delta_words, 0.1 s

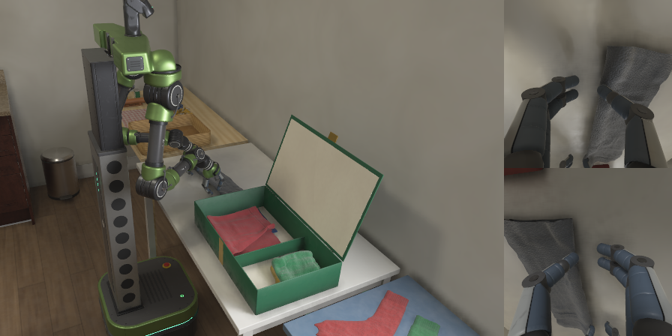R -136 1150 1909, 12 99 9, -86 15 -50, 26, tips 0 -22 145, 12 21 147, -12 21 147. L -260 1150 2101, 11 99 8, 82 -14 56, 27, tips 0 22 145, 12 -21 146, -12 -21 147. Base. Camera 1185, 2 47 88, 100 -5 0

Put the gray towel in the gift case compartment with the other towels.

R up 8 close 1t500499500i500500500m500500500 L left 1 up 8 close 1t500500500i500500500m500500500 B500500500
